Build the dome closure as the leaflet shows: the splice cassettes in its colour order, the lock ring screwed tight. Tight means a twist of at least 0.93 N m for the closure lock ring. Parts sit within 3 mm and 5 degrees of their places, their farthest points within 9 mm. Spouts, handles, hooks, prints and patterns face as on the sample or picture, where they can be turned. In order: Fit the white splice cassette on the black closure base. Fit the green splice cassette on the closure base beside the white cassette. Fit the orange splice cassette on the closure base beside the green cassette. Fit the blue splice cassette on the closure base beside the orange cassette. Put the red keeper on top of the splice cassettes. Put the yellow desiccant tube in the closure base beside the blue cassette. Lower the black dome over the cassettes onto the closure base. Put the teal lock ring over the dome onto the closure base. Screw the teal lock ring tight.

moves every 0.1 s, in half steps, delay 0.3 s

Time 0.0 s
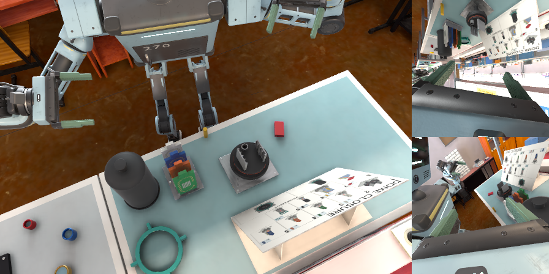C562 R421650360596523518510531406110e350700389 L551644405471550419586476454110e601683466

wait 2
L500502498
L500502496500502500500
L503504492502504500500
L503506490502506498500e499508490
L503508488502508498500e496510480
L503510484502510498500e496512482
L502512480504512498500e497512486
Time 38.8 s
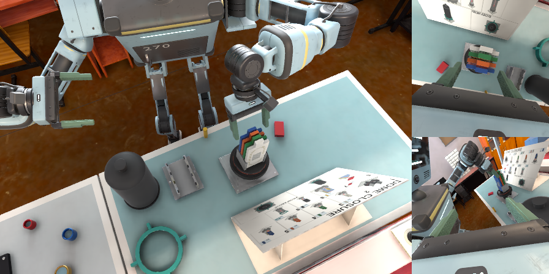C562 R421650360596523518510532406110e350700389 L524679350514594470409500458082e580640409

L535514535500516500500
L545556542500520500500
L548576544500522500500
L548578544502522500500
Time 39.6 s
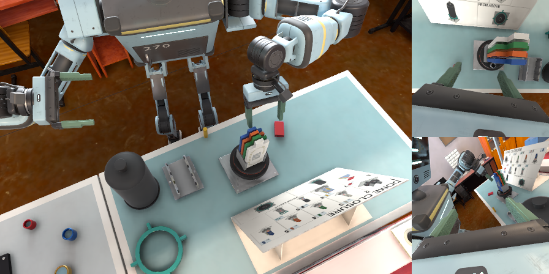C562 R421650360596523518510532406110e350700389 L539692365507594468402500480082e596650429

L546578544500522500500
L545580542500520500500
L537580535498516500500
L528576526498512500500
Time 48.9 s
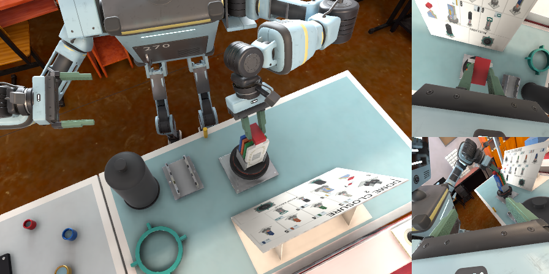C562 R421650360596523518510531406110e350700389 L526675345518591462409501458031e579637409

L500512504
L500502502
L500500500
hold
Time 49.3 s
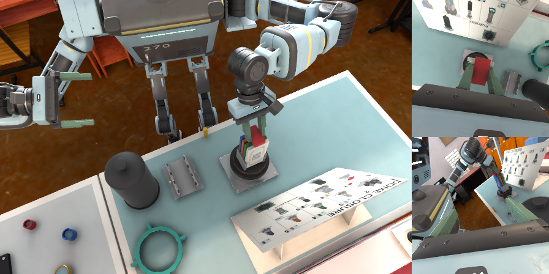C562 R421650360596523518510531406110e350700389 L526677345515593467409500458031e579639408

hold
L500500500500500500534
hold
hold
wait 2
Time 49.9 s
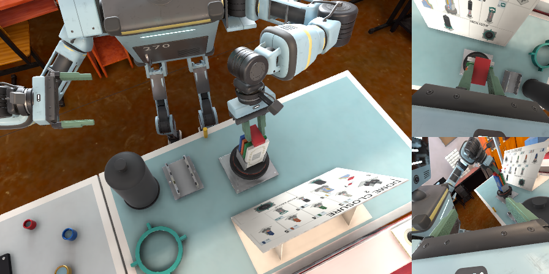C562 R421650360596523518510531406110e350700389 L526677345515593467409500458038e579639408

hold
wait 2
L500490500
L500472500
L487470511498500498500
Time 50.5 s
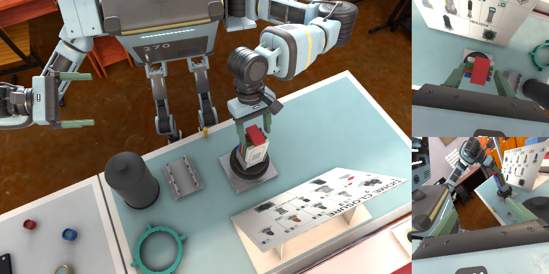C562 R421650360596523518510531406110e350700389 L526677345515593467409500458065e579639408

L463484531494500498500
L444508547492500495500
L435536555490500495500
L433556557490500495500e478500478
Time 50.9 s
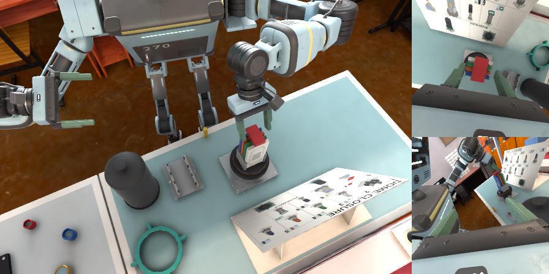C562 R421650360596523518510531406110e350700389 L524672347516593466409500458065e578636408

L435562557490500495500
L435564557490500495500
L439568553490500497500
L444574549490500497500
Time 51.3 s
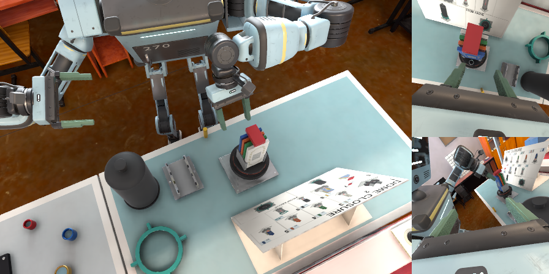C562 R421650360596523518510532406110e350700389 L510681359520589459409501458065e572636403

L448582544490500495500
L457588536492500495500e431522458
L467590529494500498500e437518467
L478578520e454528476
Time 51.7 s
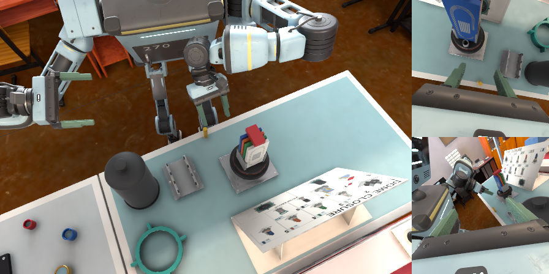C562 R421650360596524518510531406110e350700389 L495699371523584451409500458065e559642392

L489560511498500500500e475534484
L496536504e491522491
hold
L500502500
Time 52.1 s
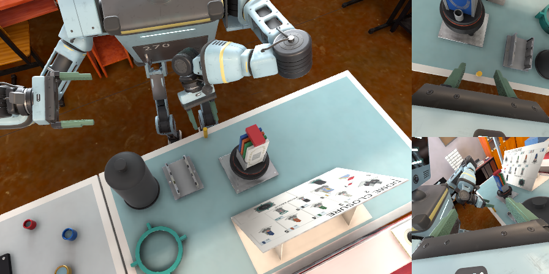C562 R421650360596523518510532406110e350700389 L490715376524582448409500458065e548647387

hold
hold
L500516500
L498532500
